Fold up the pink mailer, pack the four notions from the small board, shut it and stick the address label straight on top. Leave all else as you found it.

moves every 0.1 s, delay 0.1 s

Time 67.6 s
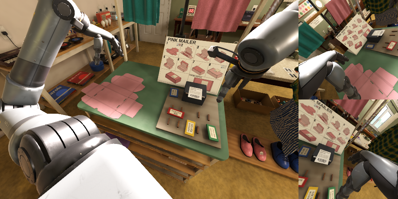C546 R571566326500600499569501572096t517487622i529606624m506607625r482607621e606527236 L456554369500600500431500427096t517513622i529394623m506393625r482393621e398567302 E544546

hold
R500498500 L500498500
R500493500e500493500 L500493500e500493500
R500486500e500486500 L500486500e500486500
R500480499e500481500 L500480499e500481500
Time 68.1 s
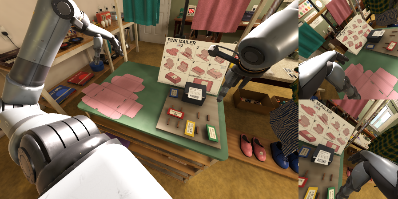C546 R571565326500600499569501572096t517487622i529606624m506607625r482607621e606528236 L456553369500600500431500427096t517513622i529394623m506393625r482393621e398568302 E544546

R500476499e500478500 L500475499e500478502
R500476500e500477500 L500475500e500477502
R500477500e500478500 L500477500e500478501
R500479500e500479500 L500479500e500479500
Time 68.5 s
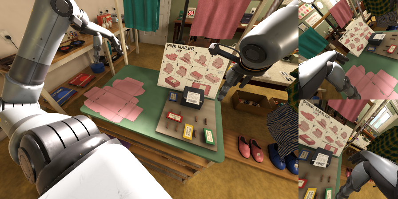C546 R571564326500600499569501572096t517487622i529606624m506607625r482607621e606528236 L456552369500600500431500427096t517513622i529394623m506393625r482393621e398567303 E544546

R500479500e500480500 L500480500e500480500
R500480500e500480500 L500480499e500480500
R500480500e500480500 L500480499e500480500
R500481500e500480500 L500481500e500480500
